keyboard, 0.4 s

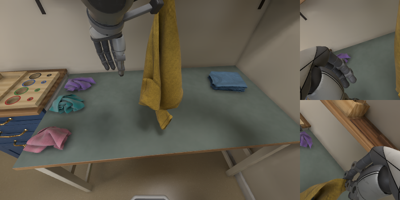R 59 9 377, 0 100 0, -42 0 91, 0, tips 21 62 127, 29 66 137, 6 47 130, -11 52 131. L -98 208 339, 3 100 1, 53 -1 -85, 29, tips 15 -28 135, 25 -73 136, 6 -73 135, -12 -74 131. Base. Head 0 46. Camera 1346, 0 72 69, 100 0 0

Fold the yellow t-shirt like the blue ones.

R> a2 L> a55 f8 s1 i5 e12 l10 z10 thumb 0 2 0 index 0 -3 0 middle 0 -3 0 ring 0 -3 0
